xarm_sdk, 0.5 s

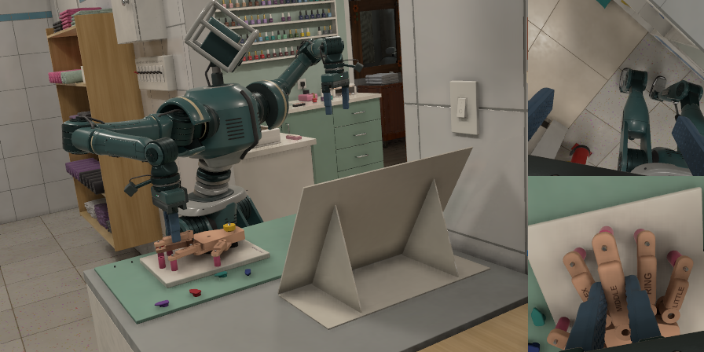R 283 -529 93, 0 0 -100, -91 42 0, 19. L 307 281 278, 0 0 -100, 0 -100 0, 110. Base. Camera 1290 -1471 529, -59 78 -22, 81 58 -11
right.set_servo_cartesian([283.0, -529.5, 92.6, 179.9, -0.1, -114.6])
right.set_gripper_position(144)
left.set_servo_cartesian([307.0, 280.8, 278.2, 180.0, 0.0, 0.0])
left.set_gripper_position(850)
base.move(0.0, 0.0, 0.0)

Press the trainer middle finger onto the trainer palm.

right.set_servo_cartesian([283.7, -531.1, 79.3, 179.9, 0.5, -113.5])
right.set_gripper_position(0)
left.set_servo_cartesian([307.1, 280.8, 278.0, 180.0, 0.0, 0.0])
base.move(-0.1, -0.1, 0.0)
